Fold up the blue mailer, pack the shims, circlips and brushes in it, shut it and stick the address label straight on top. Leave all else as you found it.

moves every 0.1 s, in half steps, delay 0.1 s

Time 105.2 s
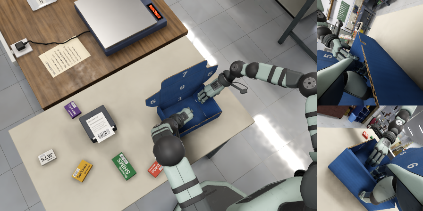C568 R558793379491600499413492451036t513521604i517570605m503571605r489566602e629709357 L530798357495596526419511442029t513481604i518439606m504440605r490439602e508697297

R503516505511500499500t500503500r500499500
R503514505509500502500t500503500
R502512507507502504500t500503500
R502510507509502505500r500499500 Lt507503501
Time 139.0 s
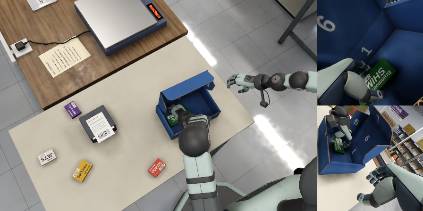C568 R583770382484598508412483543038t512514604i518565605m503565605r490565602e671695343 L525798360500600501547500412050t513492604i518430606m503429605r489429602e526692302

Lt500501500i500499500m500499500r500498500
Lt500503500i500497500m500496500r500496500
Lt500508500i500492500m500492500r500494500
Lt500509500i500487499m500488500r500491500
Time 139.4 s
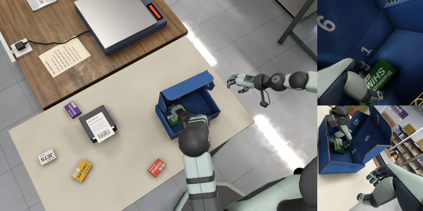C568 R583770382484598508412483543038t512514604i518565605m503565605r490565602e671695343 L525798360500600500547500412054t512494604i518428606m503427605r489425602e525692302

Lt500510500i500484498m500484499r500491500
Lt500508500i500491499m500484499r500492500
Li500498500m500488499r500496500
Li500502501m500496500
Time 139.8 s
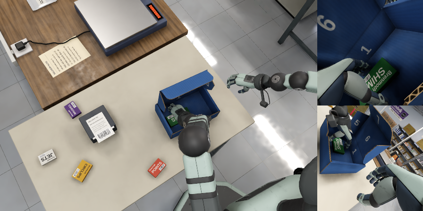C568 R583770382484598508412483543038t512514604i518565605m503565605r490565602e671695343 L525798360500600500547500412081t512506604i518412604m503408604r489415602e525692302

L500496497i500502501m500505501
L500492497m500508501
L500476497m500507501
L501458496
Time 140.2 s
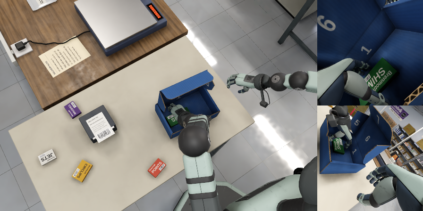C568 R583770382484598508412483543038t512514604i518565605m503565605r490565602e671695343 L525797360500600500547500412081t512507604i518414605m503412605r489414602e525690301

L502434494
L503420490
L502426486
L503444479
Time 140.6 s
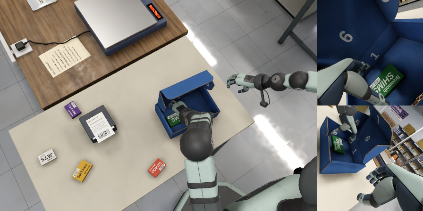C568 R583770382484598508412483543038t512514604i518565605m503565605r490565602e671695343 L526783359500600500548500412080t512507604i518414605m503414605r489414602e526679294

L501464464
L503478447500498500500
L496482431
L485482422500496500500
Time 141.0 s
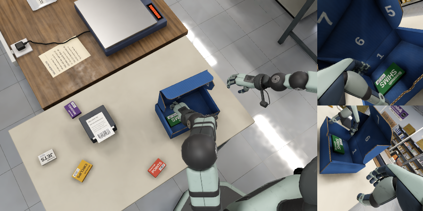C568 R583770382484598508412483543038t512514604i518565605m503565605r490565602e671695343 L526776350500600500548500412080t512507604i518414605m503414605r489414602e525671287

L469482429
L454482443500496500500
L434484460500496500500
L417484474500496500500
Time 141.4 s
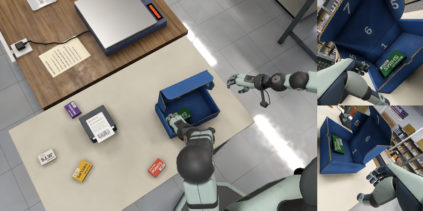C568 R583770381484598508412482543038t512514604i518565605m503565605r490565602e671695343 L519772336500600501551501414080t512507604i518414605m503414605r489414602e518665278

L403486488500496500500
L395488500500496500500
L393490508500496500500
L392492513500496500500
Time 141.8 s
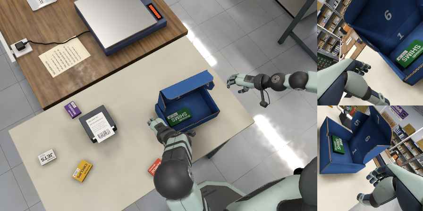C568 R583770382484598508412483543038t512514604i518565605m503565605r490565602e671695343 L497769335500600501553500415080t512507604i518414605m503414605r489414602e504667270

L392494518500496500500
L392498518500496500500
L394500520500496500500e459538499
L392502518500496500500e459542505
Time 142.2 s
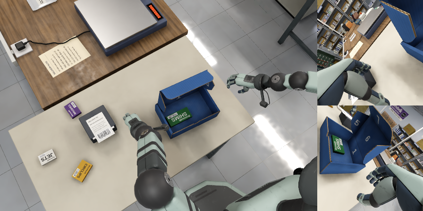C568 R583770382484598508412483543038t512514604i518565605m503565605r490565602e671695343 L473768339501600500556500417080t512507604i518414605m503414605r489414602e494673267

L394506517502496501500
L392508513502496501500
L392510510502496501500
L394512507502496501500
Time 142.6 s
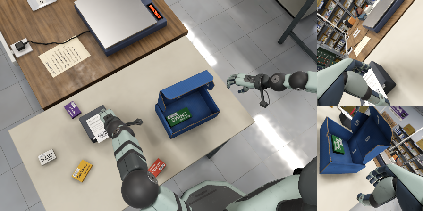C568 R583770382484598508412483543038t512514604i518565605m503565605r490565602e671695343 L450770343501600500558500418080t512507604i518414605m503414605r489414602e487683269

L395514500500494500500
L400516491
L418512485502496501500
L442508485
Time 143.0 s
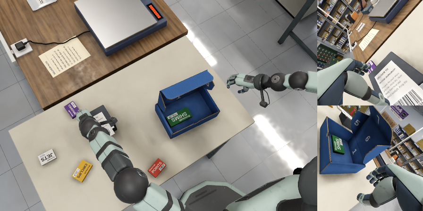C568 R583770382484598508412483543038t512514604i518565605m503565605r490565602e672695343 L428773342501600500560499420080t512507604i518414605m503414605r489414602e481695272

L471502491502498501500
hold
hold
hold
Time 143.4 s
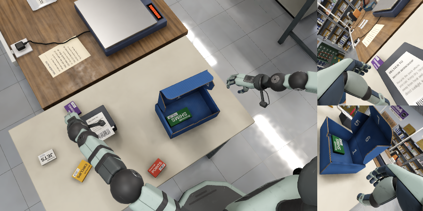C568 R583770381484598508412483543038t512514604i518565605m503565605r490565602e672695343 L422774341501600500561500421080t512507604i518414605m503414605r489414602e480698272

hold
hold
B503500500
B511501500
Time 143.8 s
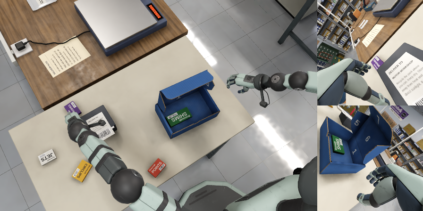C568 R583770382484598508412482543038t512514604i518565605m503565605r490565602e671695343 L422774341500600500561500421080t512507604i518414605m503414605r489414602e480698272

B523503500
B533504500
B540504500
B543504500
